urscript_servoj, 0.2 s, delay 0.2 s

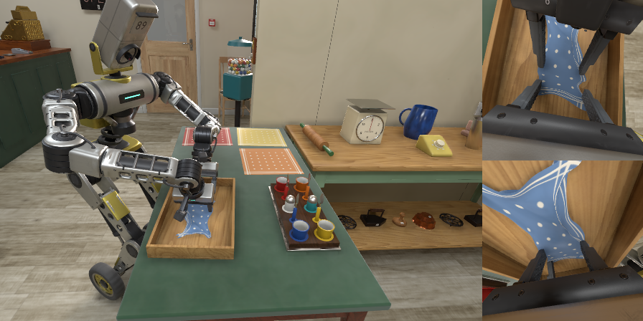R joints 84 36 -95 68 118 -78 -88, 504 -154 22, -21 44 -88, -91 -42 0, 66. L joints 57 4 -61 83 54 -78 -3, 476 -111 22, 19 -45 -87, -92 -38 0, 79. Torso joints 288. Base. Camera 907 -696 543, -38 80 -46, 89 45 4
servoj([1.4635, 0.6278, -1.6643, 1.1880, 2.0650, -1.3578, -1.5399]) # right
rq_move(101) # right
servoj([0.9919, 0.0723, -1.0653, 1.4478, 0.9430, -1.3690, -0.0606]) # left
rq_move(72) # left
set_torso([0.288])
set_base([0.000, 0.000, 0.0000])

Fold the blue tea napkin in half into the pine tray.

servoj([1.4353, 0.6087, -1.6797, 1.1586, 2.0522, -1.3463, -1.5525]) # right
servoj([0.9769, 0.0711, -1.0863, 1.4108, 0.9403, -1.3792, -0.0652]) # left
rq_move(71) # left
set_torso([0.286])
set_base([0.000, 0.000, 0.0002])
